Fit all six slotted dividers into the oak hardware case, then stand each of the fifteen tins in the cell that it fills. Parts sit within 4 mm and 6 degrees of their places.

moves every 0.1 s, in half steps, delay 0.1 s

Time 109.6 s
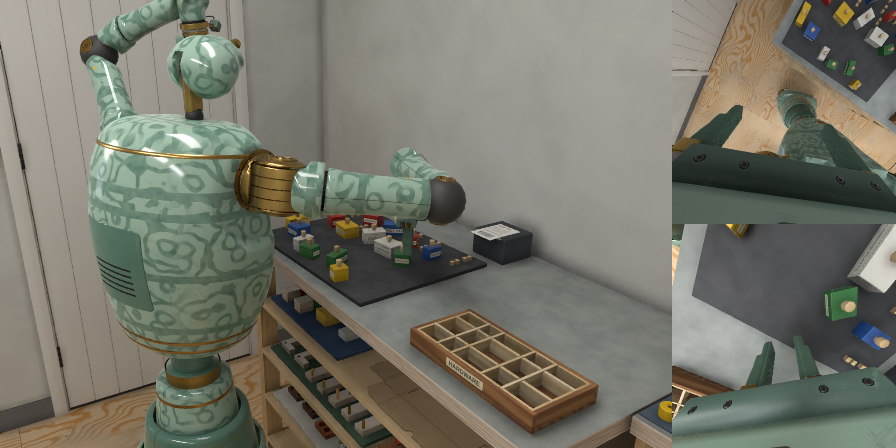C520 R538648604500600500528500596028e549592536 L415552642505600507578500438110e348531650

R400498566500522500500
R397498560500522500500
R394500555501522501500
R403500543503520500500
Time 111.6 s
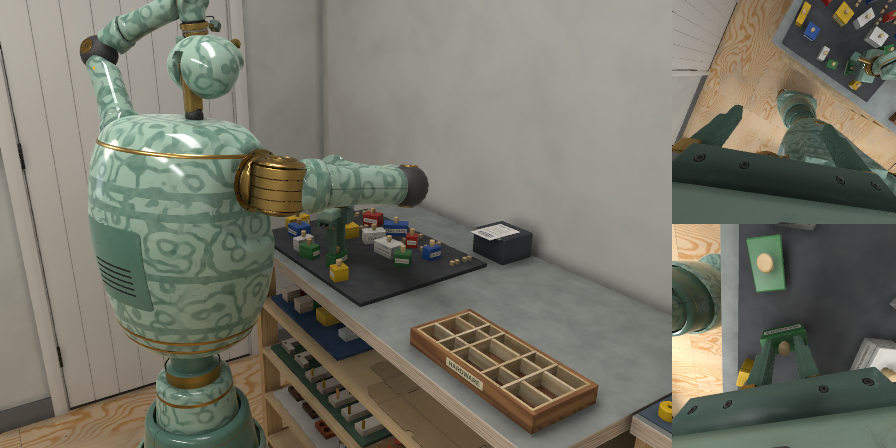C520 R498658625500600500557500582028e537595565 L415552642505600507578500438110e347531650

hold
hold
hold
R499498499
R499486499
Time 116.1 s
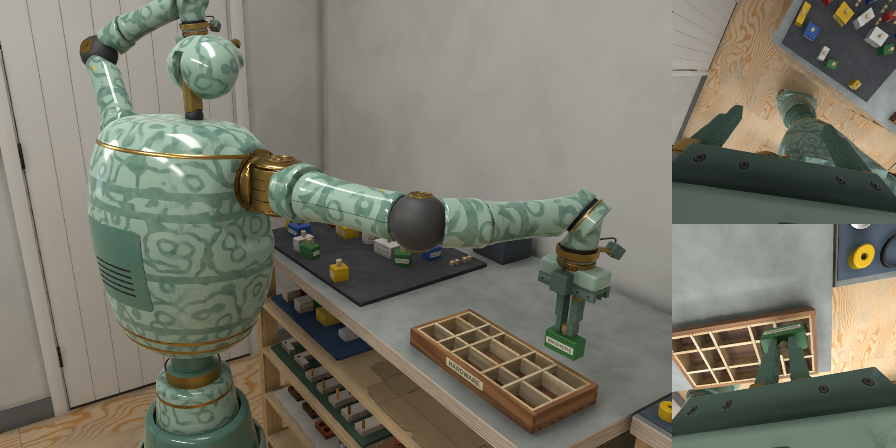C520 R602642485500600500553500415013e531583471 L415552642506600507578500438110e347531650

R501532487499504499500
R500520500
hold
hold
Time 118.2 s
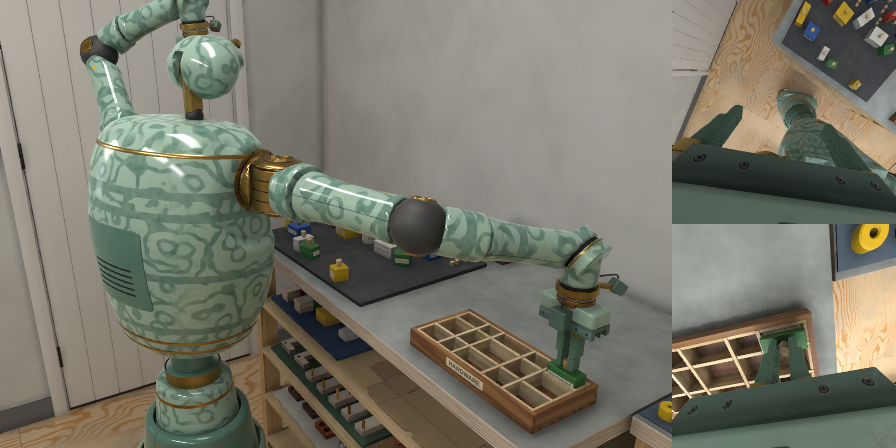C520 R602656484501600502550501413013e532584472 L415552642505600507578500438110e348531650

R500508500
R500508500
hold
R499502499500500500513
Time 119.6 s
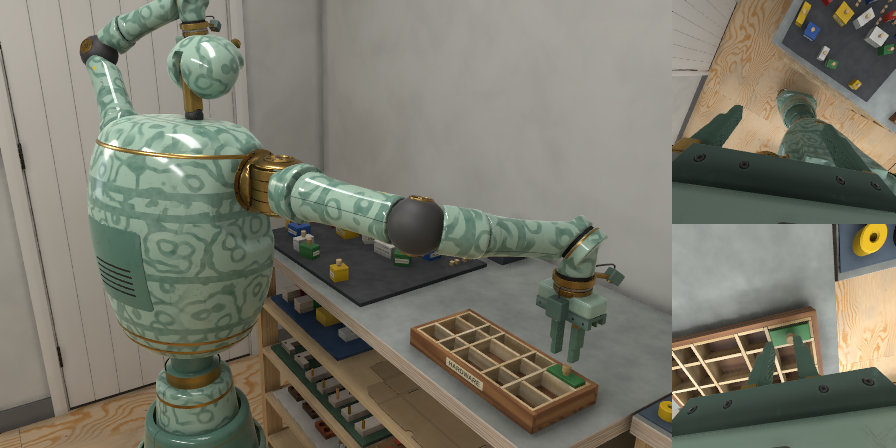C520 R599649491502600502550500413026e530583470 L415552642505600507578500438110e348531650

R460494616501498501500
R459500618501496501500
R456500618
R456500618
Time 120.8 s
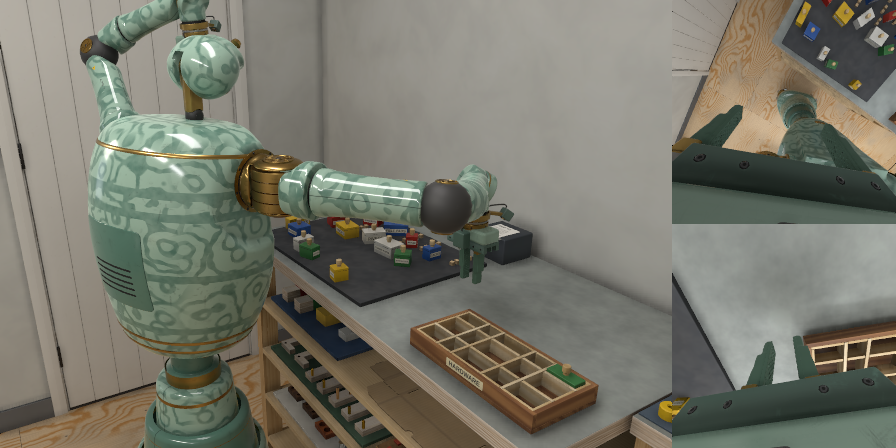C520 R569648569501600500555500416026e548584501 L415552642505600507578500438110e348531650

R452498611501496501500
R450498612
R449500611500498500500
R449500608500498500500
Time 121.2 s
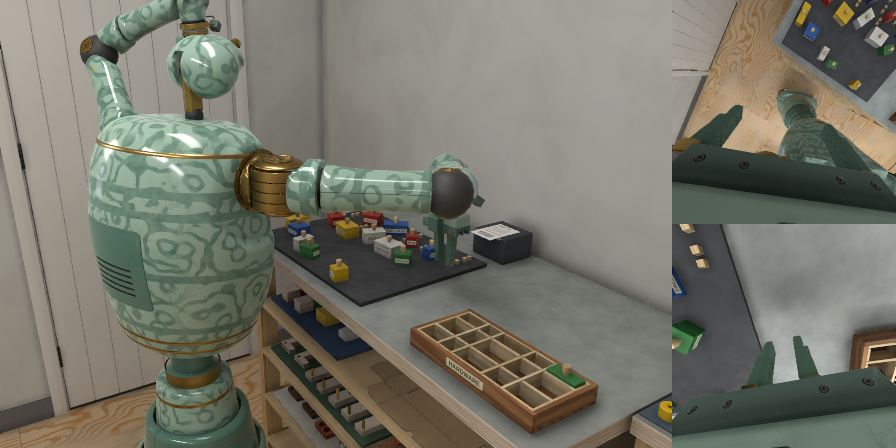C520 R559648594500600500557500418026e551584523 L415552642505600507578500438110e348531650

R449500608
R447498609503496500500
R449498608
R447500609
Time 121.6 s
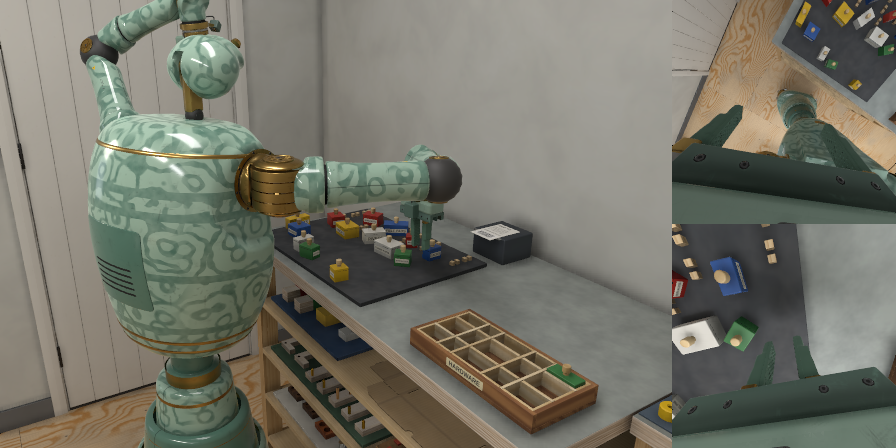C520 R549648615500600500558500419026e547584547 L415552642505600508578500438110e348531650

R447500604501498499500
R452500592
R459504579501498501500
R471508558
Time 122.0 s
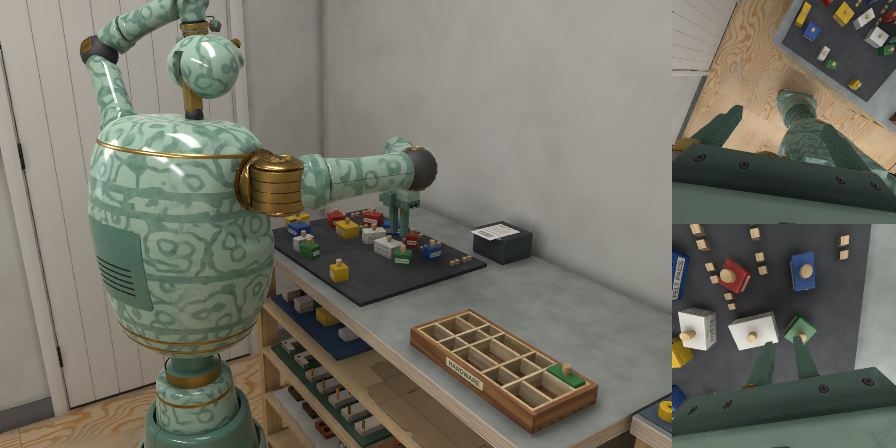C520 R538649637500600499559500419026e537586568 L415552642505600507578500438110e348531650

R483510536501498499500
R492506517
hold
hold
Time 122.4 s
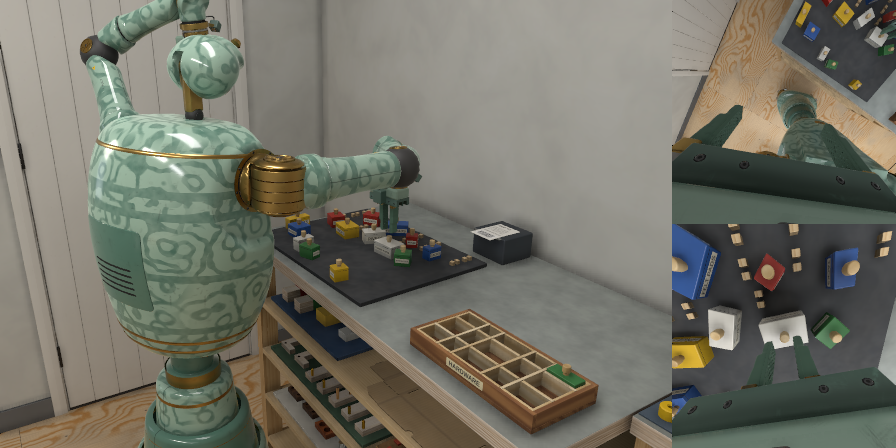C520 R534650644500600500560500420026e533587573 L415552642505600507578500438110e348531650

hold
hold
hold
R500500497
hold
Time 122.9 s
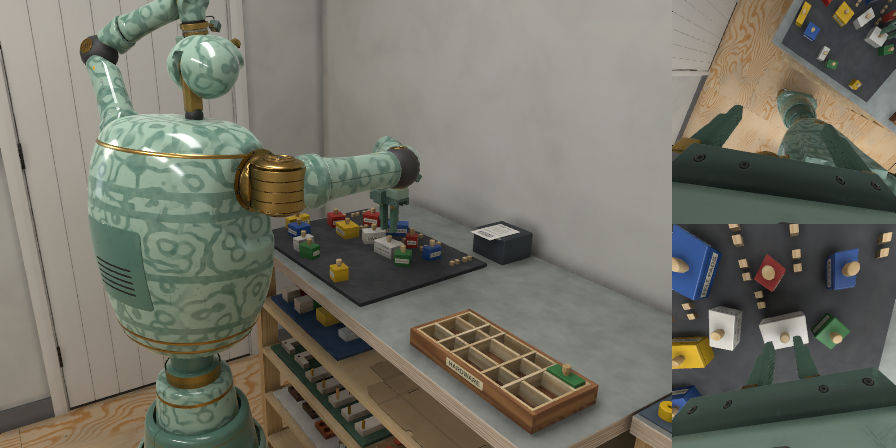C520 R534650644500600500560500420026e533587572 L415552642505600507578500438110e347531650

R501498499
hold
hold
R500510500500502500500
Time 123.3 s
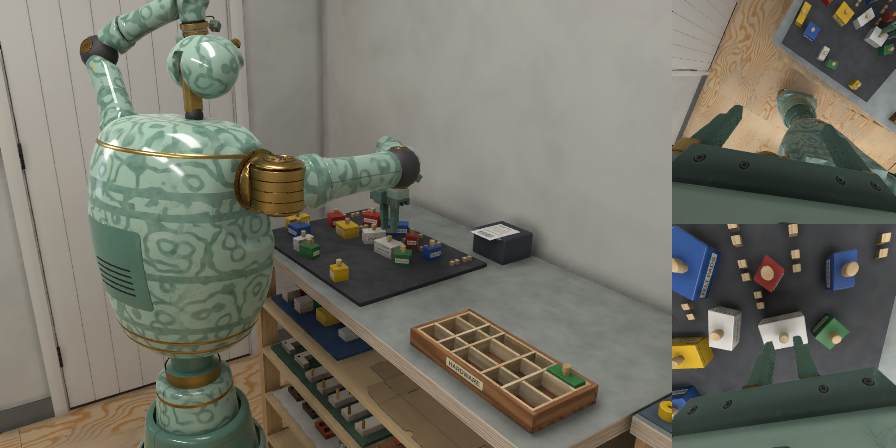C520 R535650644500600500560500420026e533587572 L415552642505600507578500438110e347531650

R500520500
R500528500501502501500
R501530499
R501522499
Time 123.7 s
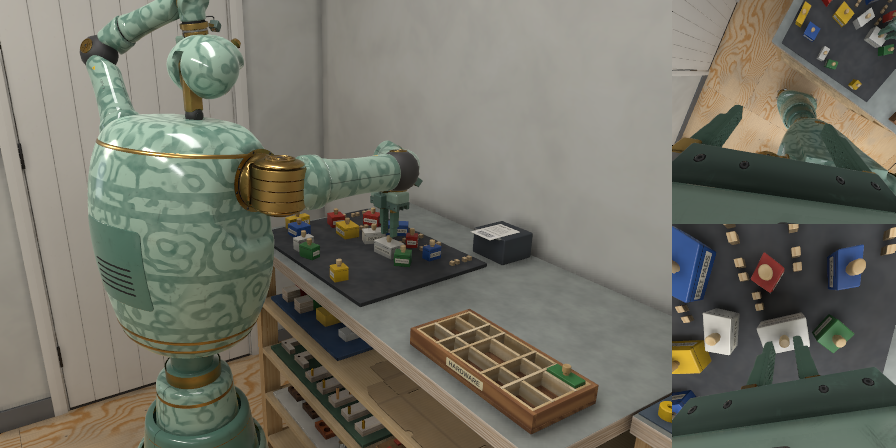C520 R535655644499600500559501419026e533590573 L415552642505600507578500438110e347531650

R500512500
hold
R499500499
R499498499500500500474
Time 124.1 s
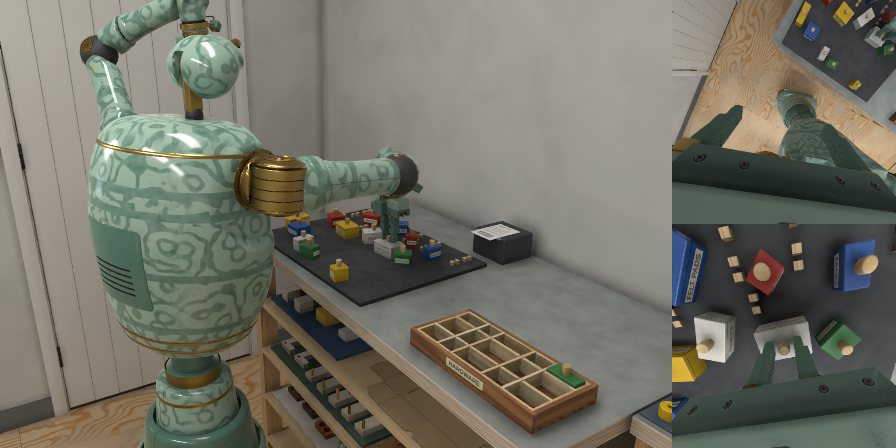C520 R535658644499600500559501419026e533591573 L415552642505600507578500438110e347531650

hold
hold
hold
hold
R500486500
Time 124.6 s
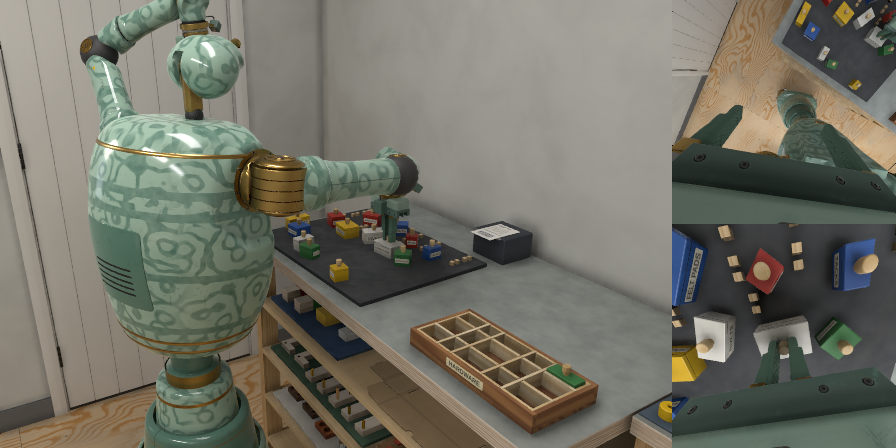C520 R535658644499600500559501419014e533591573 L415552642505600507578500438110e347531650

R500470500
R499448499e507464496
R499432499
R501434499
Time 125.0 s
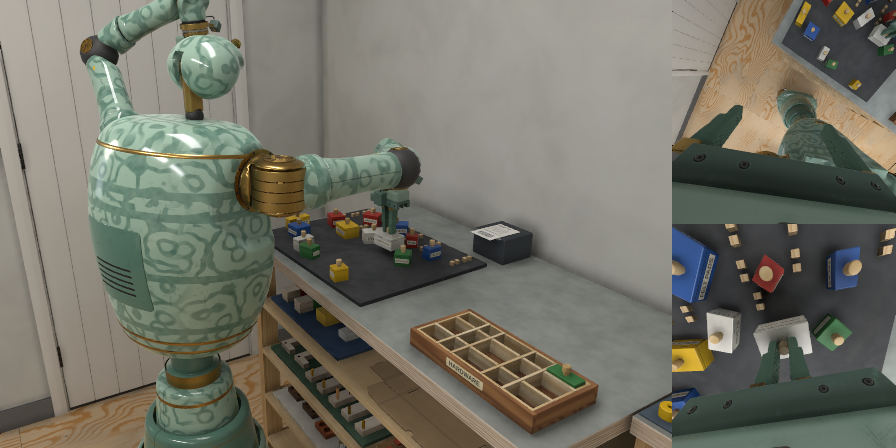C520 R535648644500600501559501419014e534585572 L415552642505600507578500438110e348531650

R500452500
R500474500
hold
hold
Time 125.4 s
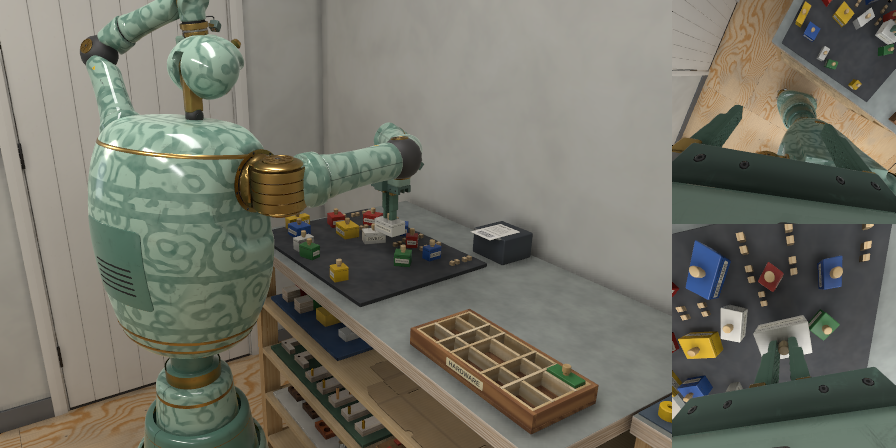C520 R535641644499600500559501419014e534581572 L415552642505600507578500438110e348531650

R513488480
R531480458
R550482432500502500500
R563492411
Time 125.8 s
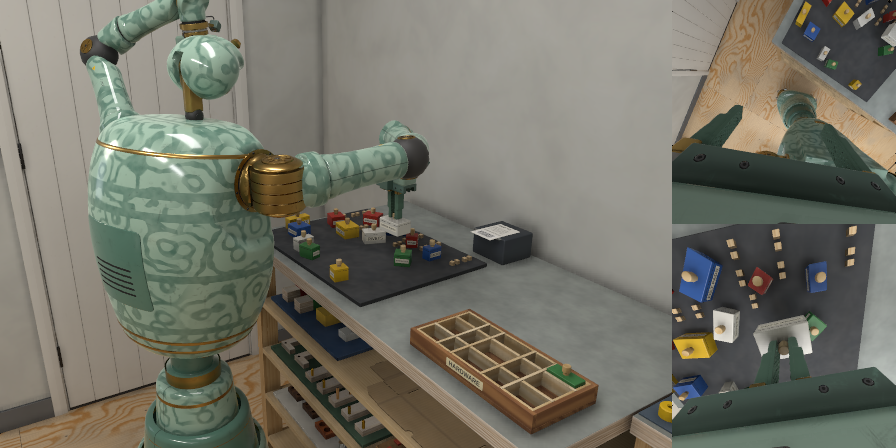C520 R541639635500600501558501419014e540580563 L415552642506600507578500438110e348531650

R567496401499502499500
R564498396
R558498393499502501500
R557498392499504501500
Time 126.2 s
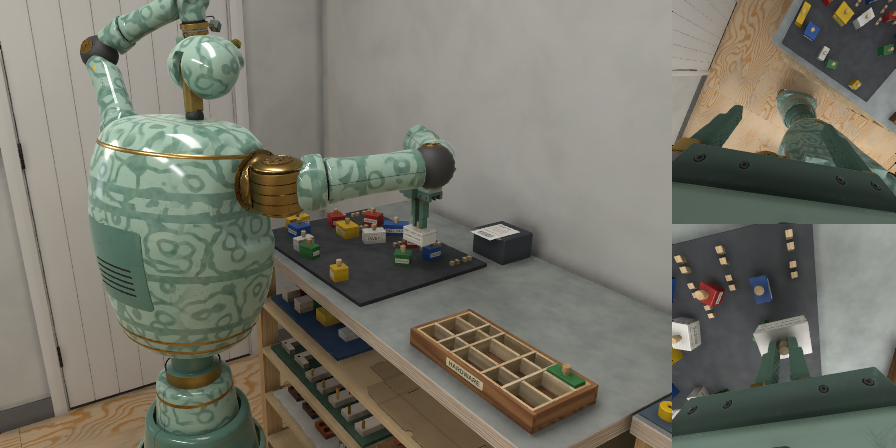C520 R556638610500600501557501418014e549580541 L415552642506600507578500438110e348531650

R554498389
R550500385497502500500
R545500384
R541498382499502501500
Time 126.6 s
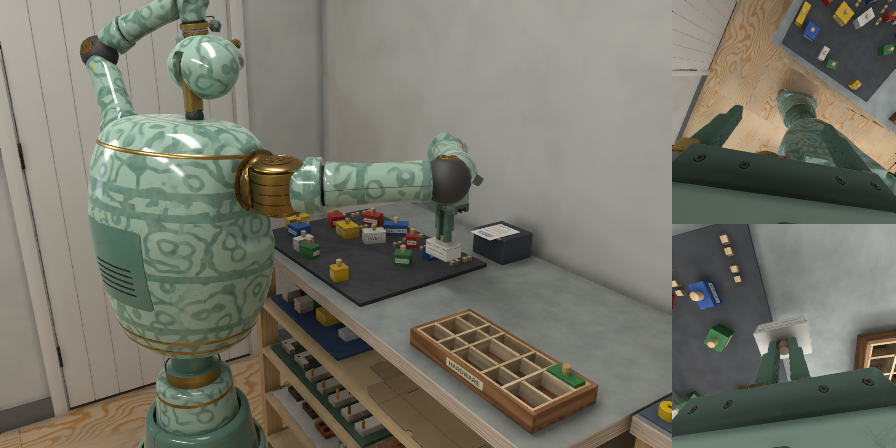C520 R567638585500600501556500417014e551580518 L415552642505600507578500438110e348531650

R535498380500504500500
R531500379
R528500379497502500500
R524498377
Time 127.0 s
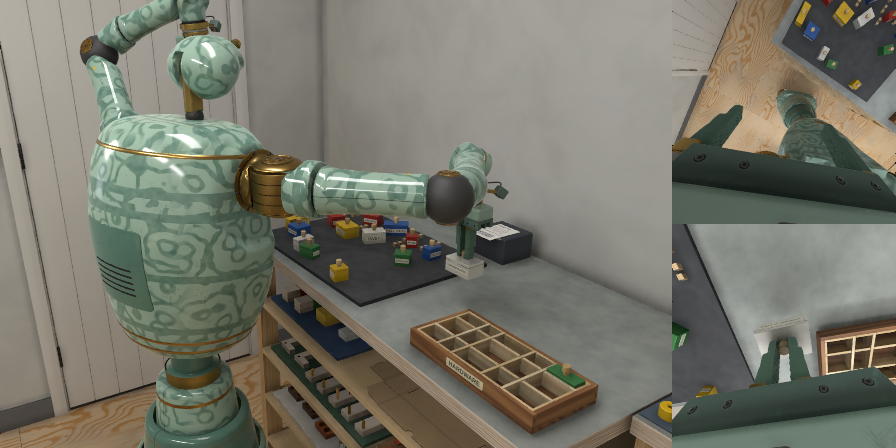C520 R574638559500600501554500416014e546582496 L415552642505600507578500438110e348531650

R518498378497502500500
R514498376
R510500378499502501500
R505500377499504501500
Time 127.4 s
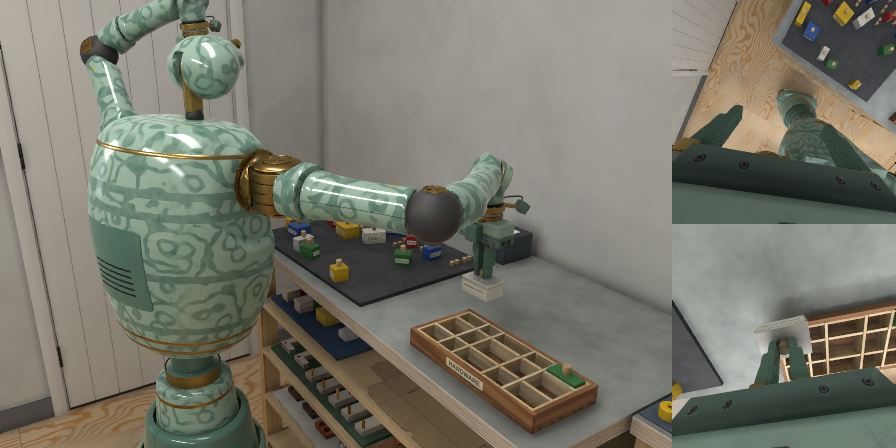C520 R576638533500600500553500415014e536583477 L415552642505600507578500438110e348531650

R500500377e439508427
R496502381e438516434
R493516398499502499500e443512450
R493528420e455508463
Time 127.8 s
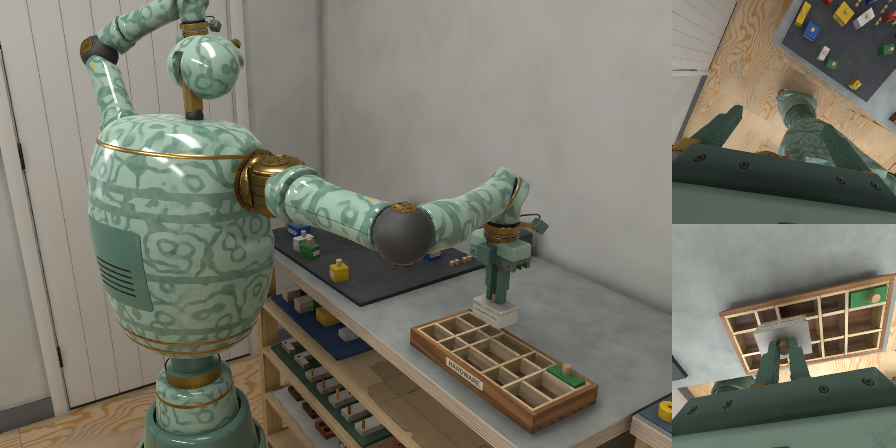C520 R575641509501600500551500414014e522585463 L415552642506600507578500438110e348531650

R496534455e477508481
R499534486
R500520500
R499506501
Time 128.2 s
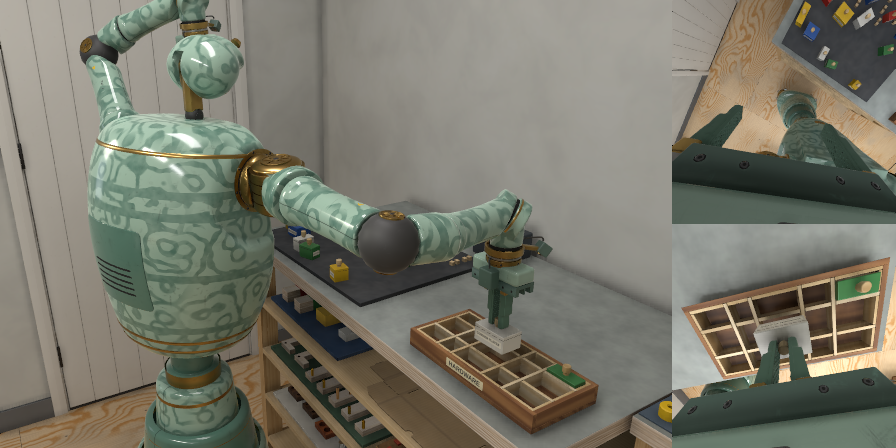C520 R575647505501600500551499414014e519586460 L415552642505600507578500438110e347531650

hold
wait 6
R499500501
R497504500
R497508500500502500500
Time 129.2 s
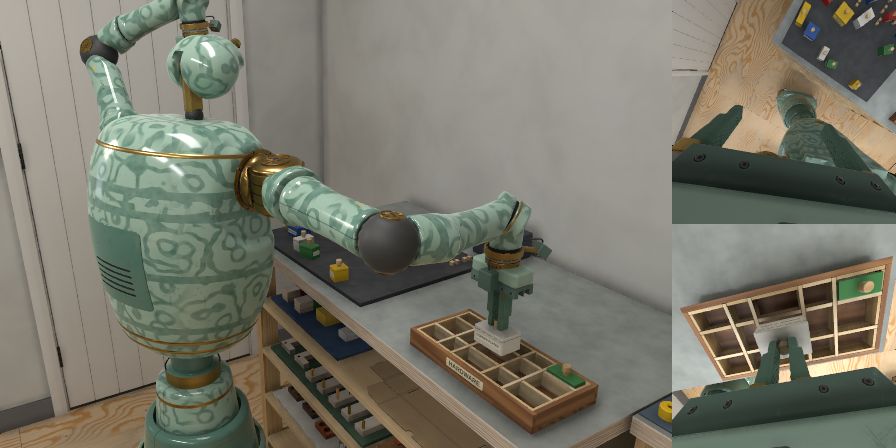C520 R575647506501600500551499414014e519586460 L415552642505600507578500438110e347531650

R497510500
R497510500
R500510500
R500510500
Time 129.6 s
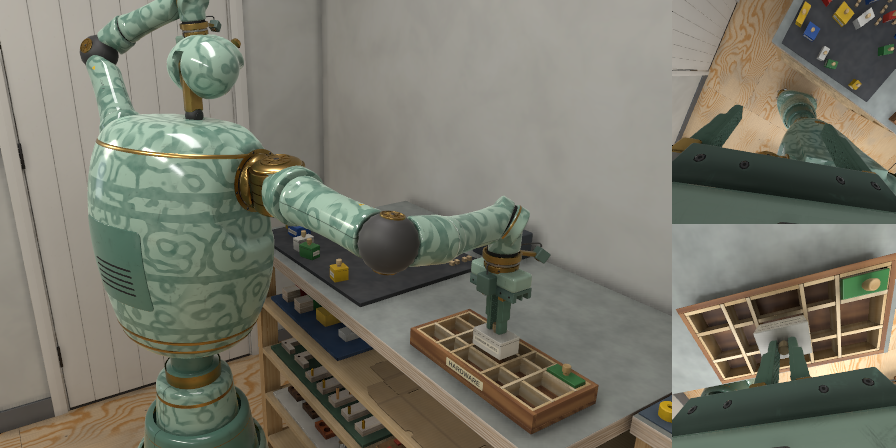C520 R575650506501600500550500414014e519586460 L415552642505600507578500438110e347531650

R499510499
R499510499
R499510499
R500508500
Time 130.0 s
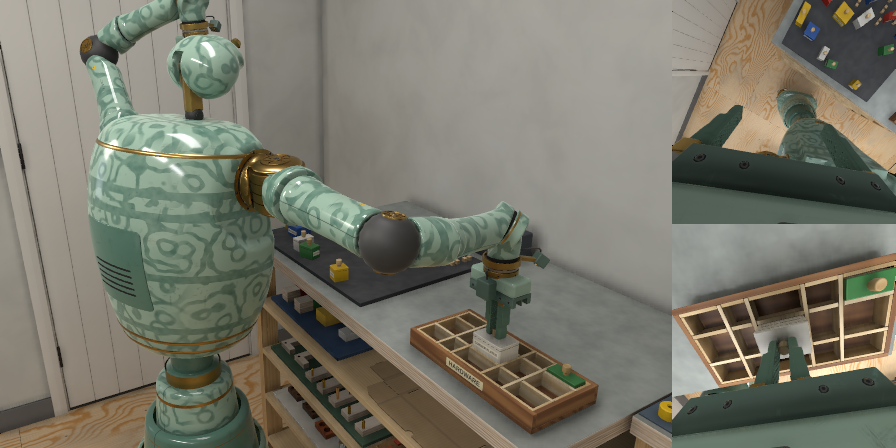C520 R575652505501600500550500414014e519586461 L415552642505600507578500438110e347531650

R500508500
R500510500
R499510499
R499510499
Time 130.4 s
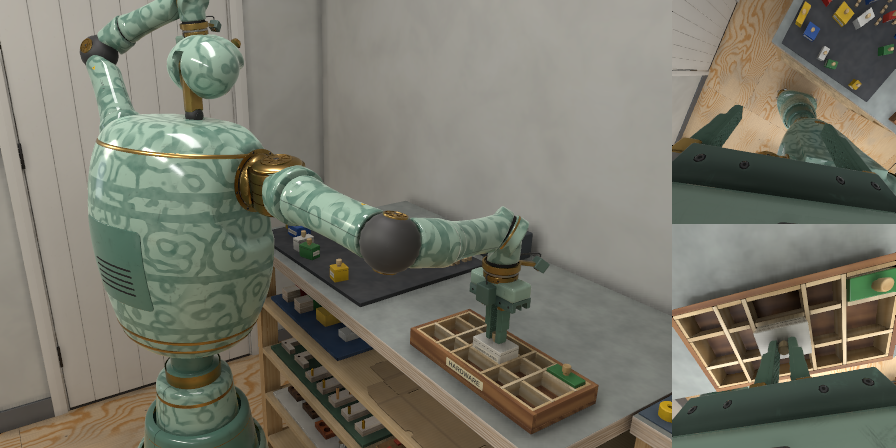C520 R575655506501600500550500414014e520586461 L415552642505600507578500438110e347531650

R499510499
R500510500
R500508500e503510500
R500504500e500508500
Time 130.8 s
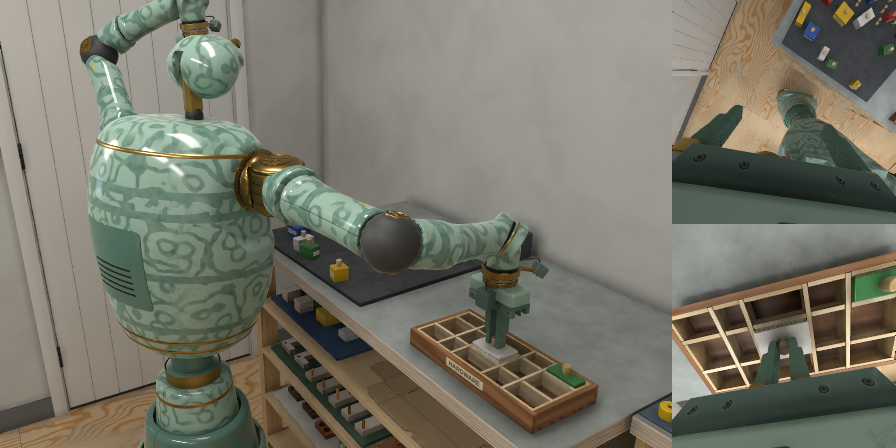C520 R575657505501600500550500414014e520587461 L415552642505600507578500438110e347531650

R500502500500500500512
hold
hold
hold
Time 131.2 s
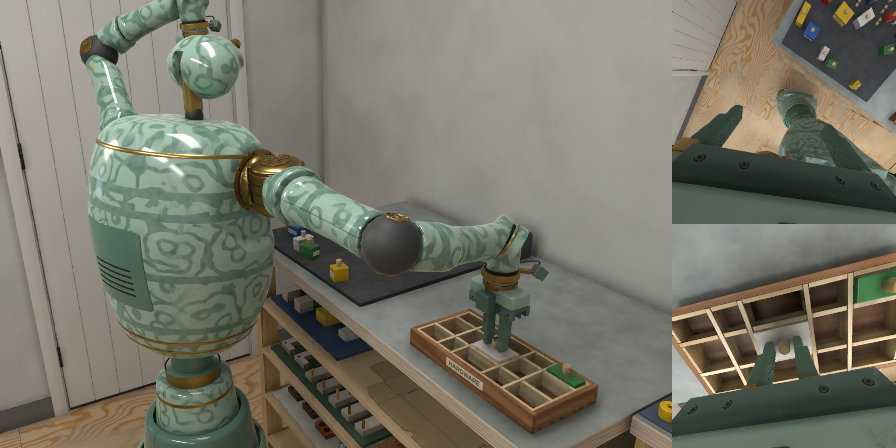C520 R575658506501600500550500414026e520587461 L415552642505600507578500438110e348531650

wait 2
R499474501
R499450513500500500503
R503454549
R506468590
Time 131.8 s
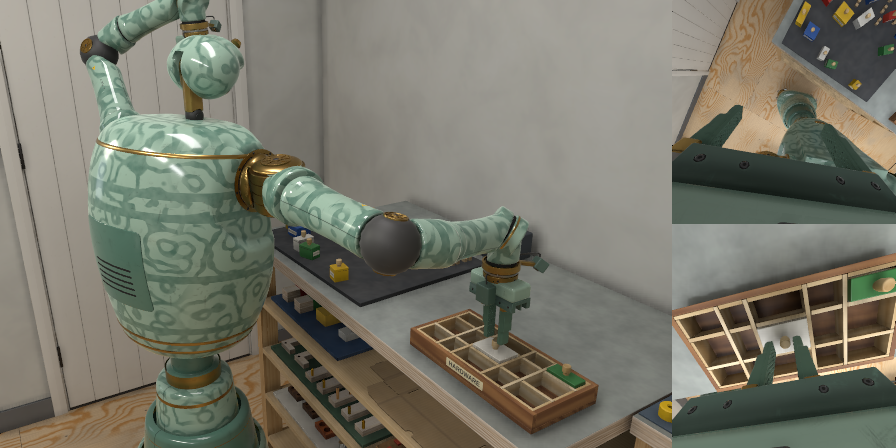C520 R575650510501600500550499414029e522586463 L414552642506600508578500438110e348531650

R507484613
R504496619500498500500
R501498619
R499498619503498500500
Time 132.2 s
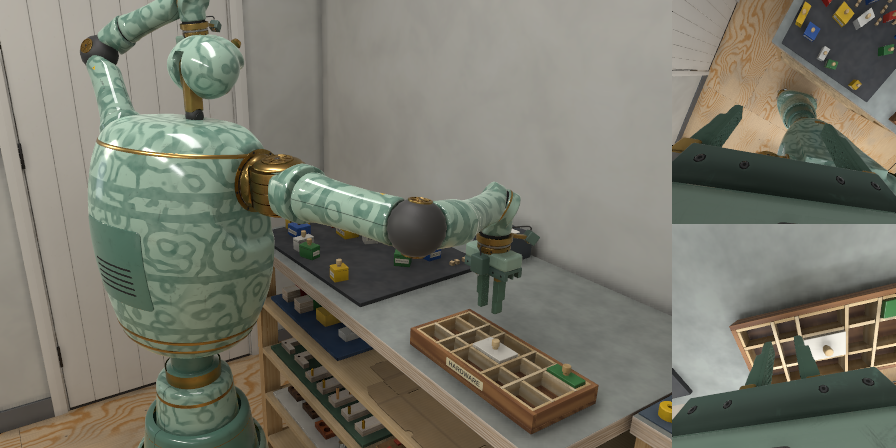C520 R576648532501600499551499414029e536584477 L415552642505600507578500438110e348531650

R497500620
R497500620e549490592
R494498618501498499500
R492496618
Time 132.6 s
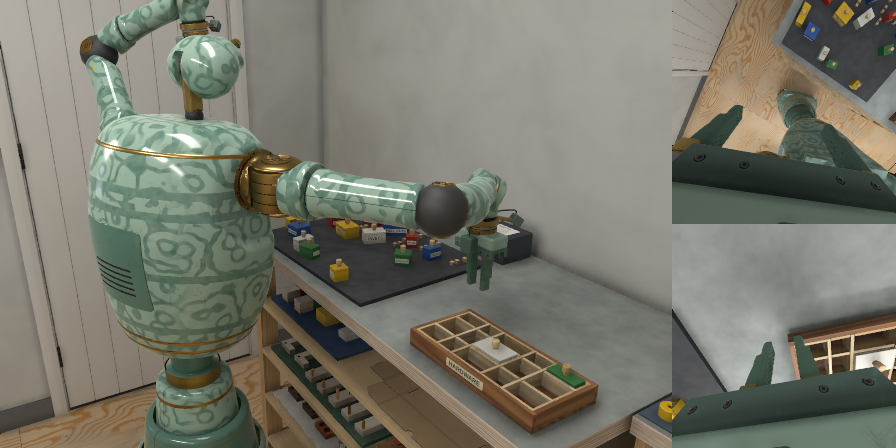C520 R576649559500600500552500414029e547582497 L415552642505600508578500438110e348531650

R489500618500498500500
R487500617
R486498618501498499500
R483498615503498500500
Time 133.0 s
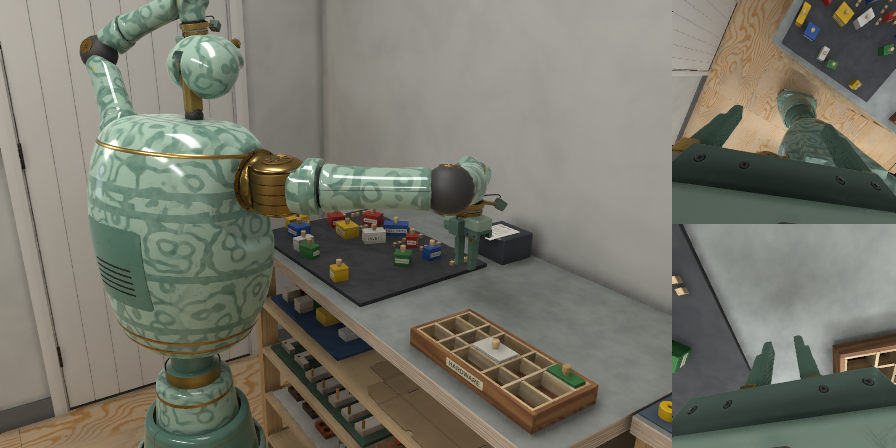C520 R573649585500600499553499415029e551581521 L415552642505600508578500438110e348531650

R480498618503498500500
R479500617501498499500
R479500614501498499500
R477498613
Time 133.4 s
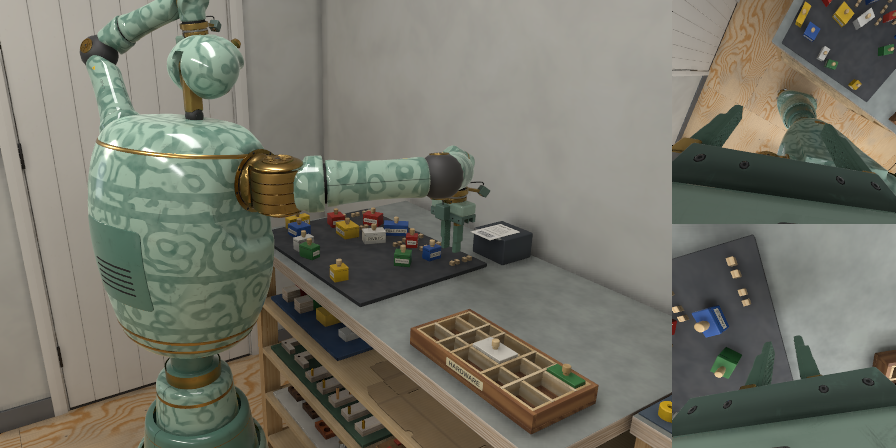C520 R569649611499600499554500416029e547583546 L415552642505600508578500438110e348531650

R475500600501498499500
R478504583
R485506560
R491508539
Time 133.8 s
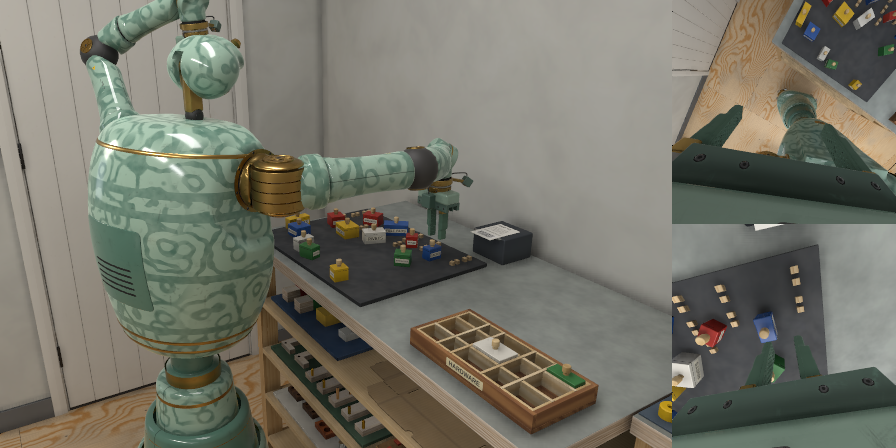C520 R563649633499600499555500416029e538585566 L415552642505600507578500438110e348531650

R496508519
hold
hold
hold
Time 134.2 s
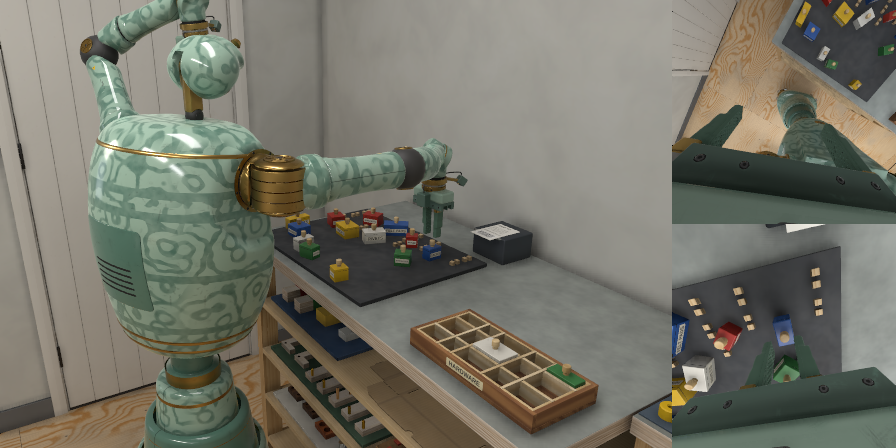C520 R563650635500600500555500416029e536586569 L415552642505600507578500438110e348531650

hold
hold
R503498497
hold
hold
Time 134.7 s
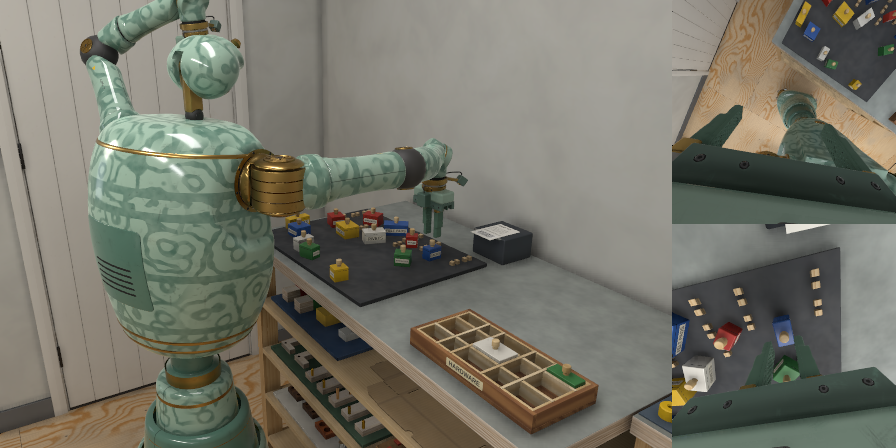C520 R563650635500600500555500416029e536586569 L415552642505600507578500438110e347531650

hold
R499510501
R499522501
R499530501
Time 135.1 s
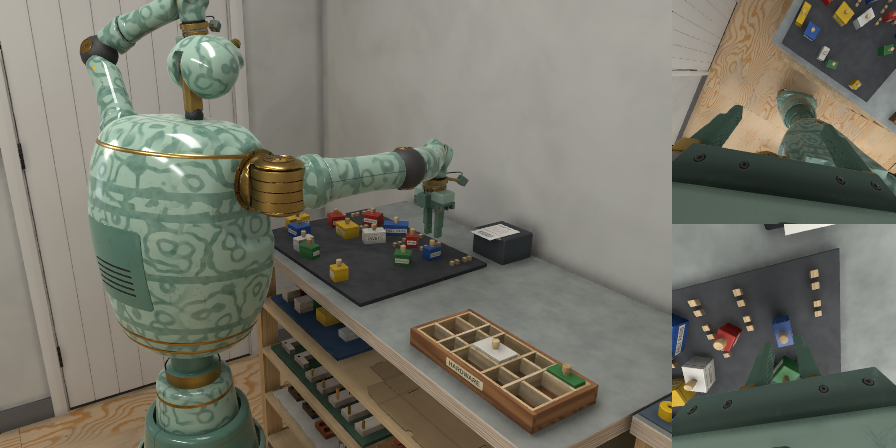C520 R563652635500600500555500416029e536588570 L415552642505600507578500438110e347531650

R500530500
R500522500
R499512499501502499500
R499504499
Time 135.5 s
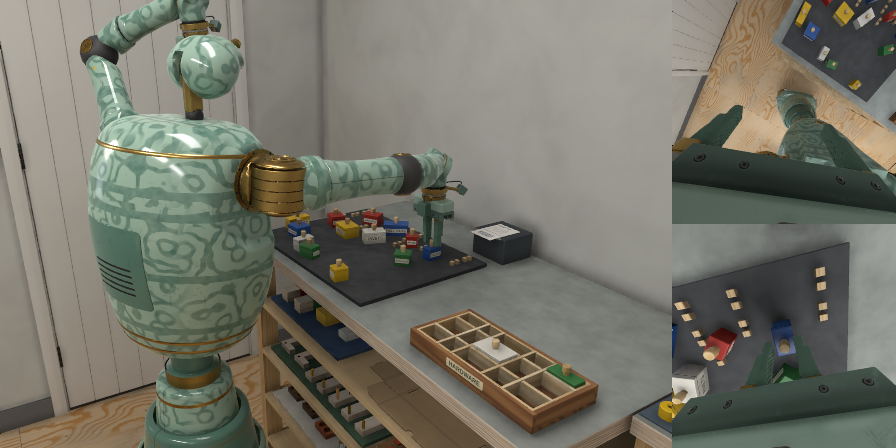C520 R563658635500600500554500416029e535591570 L415552642505600507578500438110e348531650

hold
hold
R500498500500500500471
hold
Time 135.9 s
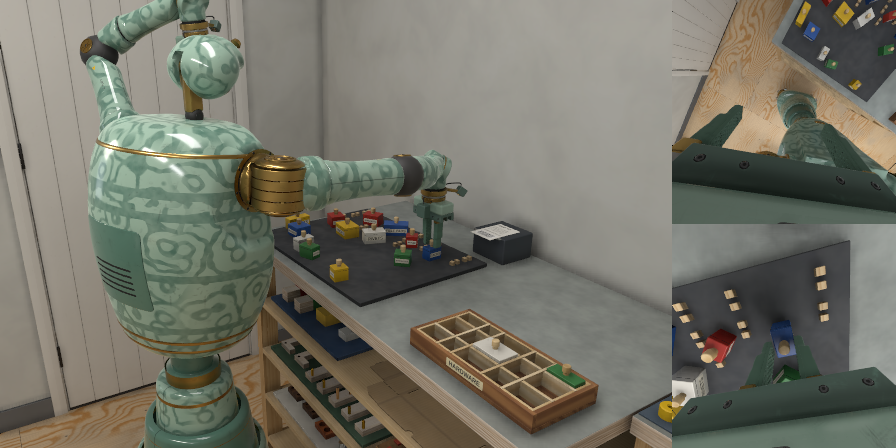C520 R563658635500600500554500416028e535591570 L415552642505600507578500438110e348531650

hold
hold
R499492499
R499480499e504482498
